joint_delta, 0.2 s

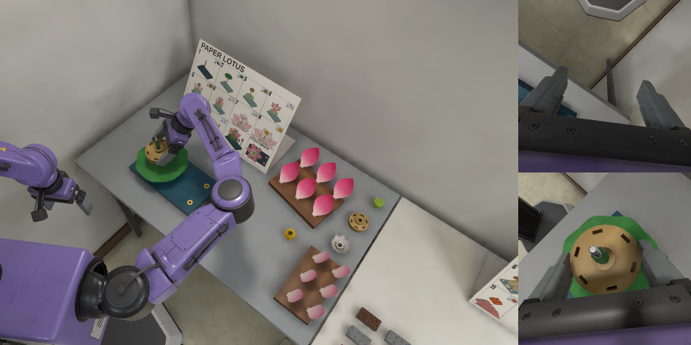R joints 97 43 76 76 -17 -93 120, 549 -155 132, -23 57 -79, 92 38 1, 87. L joints 158 10 53 128 -15 -59 87, 300 20 179, 0 0 -100, 0 100 0, 94. Torso joints 645. Base. Camera -79 -472 1085, 53 0 -85, 11 -99 7

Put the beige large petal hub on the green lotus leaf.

R482499491500484527475495 L500500500501500500500500 B500500500
